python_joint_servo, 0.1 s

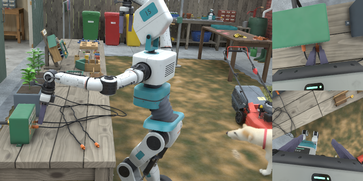R joints 169 12 -136 64 -18 115 -145, 341 -148 470, 0 0 -100, 0 -100 0, 128. L joints 98 91 -94 76 85 -82 18, 400 676 56, 19 12 -97, 54 -84 0, 14. Torso joints 302. Base. Camera -698 1882 775, 39 -86 -31, -90 -43 6
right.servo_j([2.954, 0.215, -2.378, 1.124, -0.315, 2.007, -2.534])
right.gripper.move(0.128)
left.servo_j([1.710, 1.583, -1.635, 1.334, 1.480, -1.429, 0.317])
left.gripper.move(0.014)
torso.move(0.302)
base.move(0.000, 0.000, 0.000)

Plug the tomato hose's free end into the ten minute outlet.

right.servo_j([2.950, 0.212, -2.378, 1.119, -0.315, 2.008, -2.534])
left.servo_j([1.701, 1.557, -1.636, 1.290, 1.485, -1.405, 0.302])
left.gripper.move(0.000)
